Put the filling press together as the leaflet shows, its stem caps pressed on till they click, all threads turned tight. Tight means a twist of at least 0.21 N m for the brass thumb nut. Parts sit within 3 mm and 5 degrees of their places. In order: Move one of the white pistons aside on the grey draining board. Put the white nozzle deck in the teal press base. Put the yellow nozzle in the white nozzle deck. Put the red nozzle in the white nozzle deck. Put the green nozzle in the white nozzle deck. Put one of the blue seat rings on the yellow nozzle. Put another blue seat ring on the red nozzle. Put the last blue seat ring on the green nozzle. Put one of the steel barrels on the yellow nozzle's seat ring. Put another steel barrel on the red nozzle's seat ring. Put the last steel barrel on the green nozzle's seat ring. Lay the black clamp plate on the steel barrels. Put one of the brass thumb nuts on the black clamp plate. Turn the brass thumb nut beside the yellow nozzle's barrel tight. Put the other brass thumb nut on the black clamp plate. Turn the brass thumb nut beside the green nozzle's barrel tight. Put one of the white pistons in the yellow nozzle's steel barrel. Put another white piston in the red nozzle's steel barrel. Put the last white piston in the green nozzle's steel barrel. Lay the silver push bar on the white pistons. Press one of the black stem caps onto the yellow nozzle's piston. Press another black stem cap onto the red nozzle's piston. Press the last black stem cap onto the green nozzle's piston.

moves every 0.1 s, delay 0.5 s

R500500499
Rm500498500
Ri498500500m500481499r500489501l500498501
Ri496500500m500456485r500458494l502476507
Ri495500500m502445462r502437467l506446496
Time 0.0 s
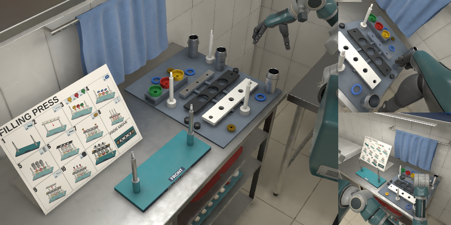C543 R592698551500600501407499536096t515488623i521606624m504606625r487607622l472604602e674704532

Rm502460457r503450448l507439468
Ri498500500m502483470r502478457l505462455
Rl501489465
Rm500499494l500501487
Rm500500495r500500498l501500496
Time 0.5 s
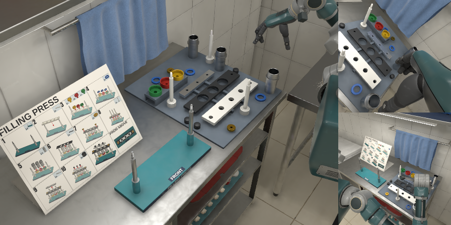C543 R592698551500600500407499537085t515488623i518605624m504571617r487576620l473588608e674704532

R497500496500499500500r500500498l501500498
R493502492500496500500r500500498
R490504488500492500500r500500498
R488505486500488500500r500501498l500501498
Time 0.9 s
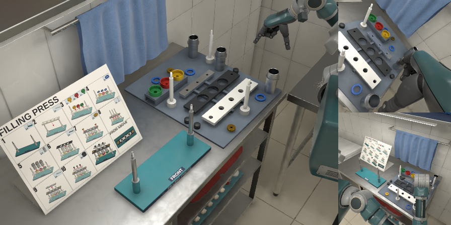C543 R592698551500600501407499537072t515488623i515605624m506543579r490540570l478538564e674704532

R488505486500484500500t500506502i500495502
R488505487500482500500t500511501i500489501
R489504487500482500500t500511501i500489501
R490504487500482500500t500511500i500488500
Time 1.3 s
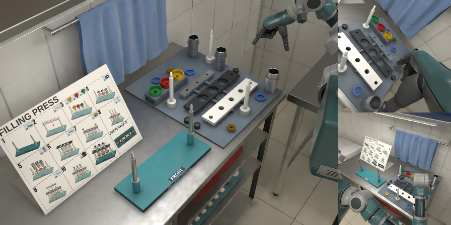C543 R589699549500600500405500531072t515488623i515606624m506544574r490539568l479538561e673704532

R490504488500482501500t500511500i500488500
R491504488500481501500t500512500i500487500
R491504488500481500500t500512500i500488500
R492504489500482500500t500510500i500488500e498491505
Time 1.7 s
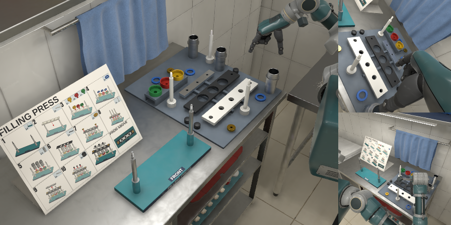C543 R584702543500600500400500507056t515498625i515595625m506544574r490540566l479539560e672703534

R492504489499482500500t500510500i500489500e497490506
R492504488499482500500t500509500i500495500
R491504488500482500500t500501500
R491504487500482500500t501508498i501488497m500500499r500500498l500500499
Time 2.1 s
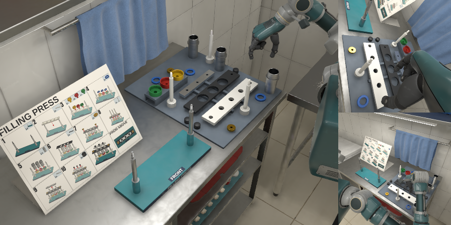C543 R581703539500600501402500480035t515512625i515580625m506544574r490540566l479539560e669701536

R491504486500482500500t500502500i500497500m501500500r500500499l501500500
R491504486500482500500t500506499i500495499m500500499l501500500
R490504485500483500500t501516496i501488496m500500498r500500498l500500498
R490504485500484500500t500502500i500499500m500500501r500500501l499500500
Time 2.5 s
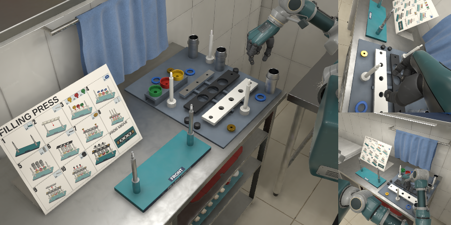C543 R577705534500600500411500455021t515522625i516571625m506543574r490540566l479539560e667697540

R491504485500487500500t499496501i499507502l500500501
R492503486500491500500
R495502490
R498501495500499501500
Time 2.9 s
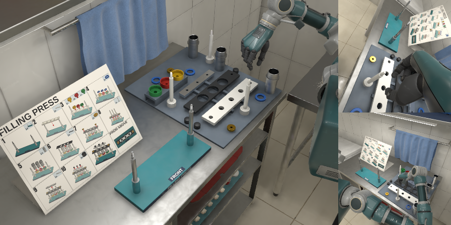C543 R574707530500600500424500435012t515526624i516564624m506543573r490540565l479539559e664692542

hold
hold
hold
hold
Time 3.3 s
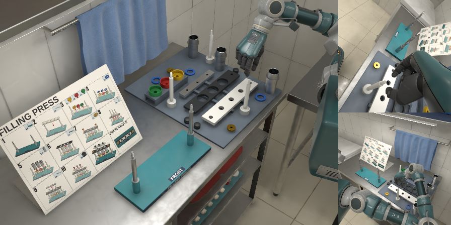C543 R570709524501600500436501424014t515526624i515567625m507543575r490540566l479539560e659686546

hold
R500499498
hold
R500499498
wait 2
R502510498
R503521497
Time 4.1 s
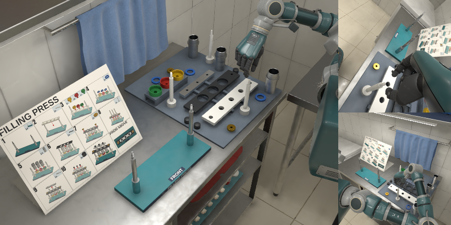C543 R569709523500600500436500423015t515526624i515568625m507543575r490540566l479539560e659686546

R503528497
R502529498t500502500i500497500e509505494
R501528499500499500500t500505500i500495500e506503496
R500524499i500495500
R500514499t500504500i500495500
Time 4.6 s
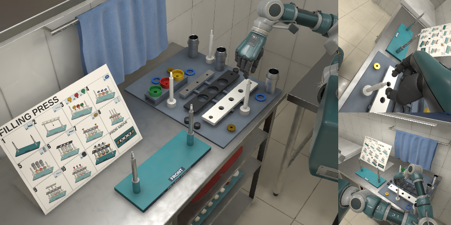C543 R570712523500600500436500423015t515526624i515568625m507543575r490540566l479539560e659686546

Rt500503500i500495500
Rt500503500i500495500
Rt500503500i501494500
Rt500501500i500498499
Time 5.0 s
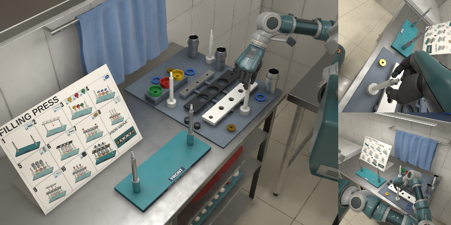C543 R570723523500600500436500423010t515529624i515564626m507543575r490540566l479539560e662689544

Rt501505499i501494498m500500499r500500499l500500499
Rt501510497i502491496m500500497r500500497l500500497
Rt501512496i502489496l501500497
Rm500500497r500500497
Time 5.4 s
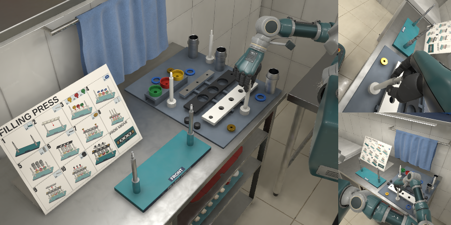C543 R570726523500600500436500423005t515532624i516560626m507543575r490540566l479539560e663689544

Ri502489497m500500497r500500497l501501497
R500498498m500500497
R500490498m500500497r500500497l500500498
R499482496i501488496m500500497r500500497l500500498
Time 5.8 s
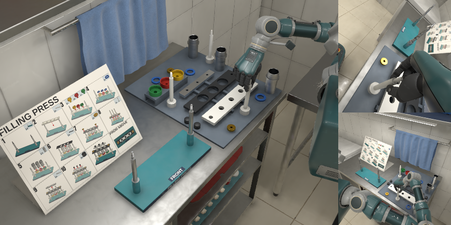C543 R570726523500600500436500423003t515533624i516558625m507544573r490540564l479539558e663690544

R495479485
R489481473m500500497r500501497l500501498
R482485462
R476490457t502511497m500500497
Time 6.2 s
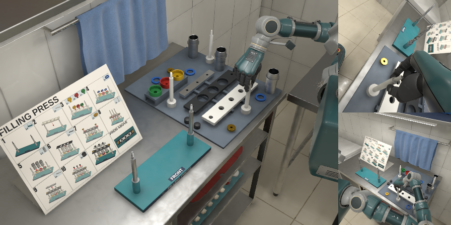C543 R570725523500600500436500423003t515533624i517558626m507544569r490540561l479540555e663689544

R468495458i502489496m500501498r500501499l500501499
R462501464500501500500
R459508470e449456508
R461513475m500500499r499502499e449466503
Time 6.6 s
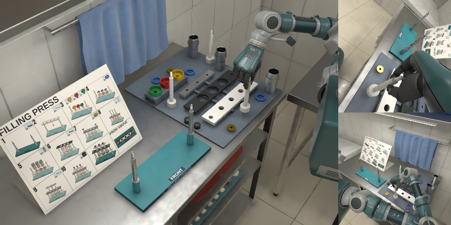C543 R567717515500600500436500423003t515533624i516558626m507544566r490541558l479540552e659686546

R472517482
R483517490500500502500
R494511496e490496499
hold
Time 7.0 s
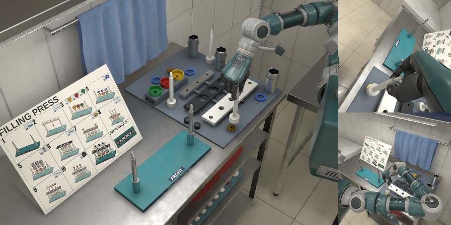C543 R554716499501600500436501423003t515533624i516558626m507545563r490541556l478542551e643667551

hold
hold
R500500498
R499501498
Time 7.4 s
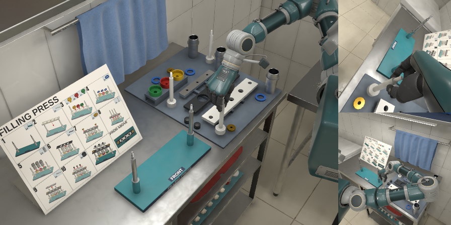C543 R543723493501600500436500423003t515533624i516558626m507545563r490543556l478542551e625655552

R499502499499500500500
R498503499
R499503499499500501500e499498499
R499503498
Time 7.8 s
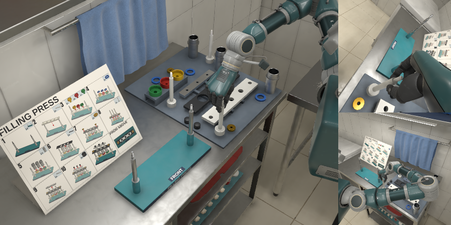C543 R543723493500600500436500423003t515533624i516558626m507545563r490543556l478542551e625655552

R500503498
R501504499
R501504499
hold
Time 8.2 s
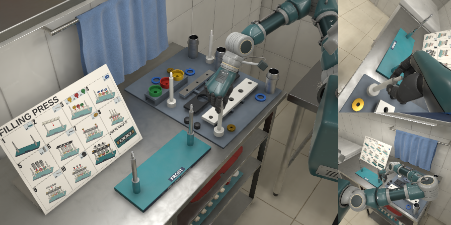C543 R542725493500600498436499423003t515533624i516558626m507545563r490543556l478542551e624654551

R501499499
hold
hold
hold
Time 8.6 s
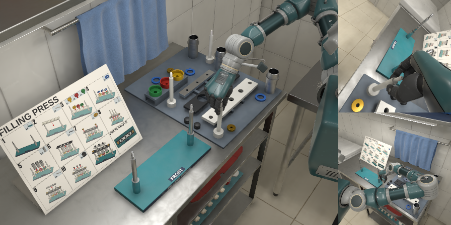C543 R542726493499600498436498423003t515533624i516557625m507545563r490543556l478542551e623654551

hold
hold
Rt501506498i500495498
Rt499500500i500499500
Rt500499500i500501500
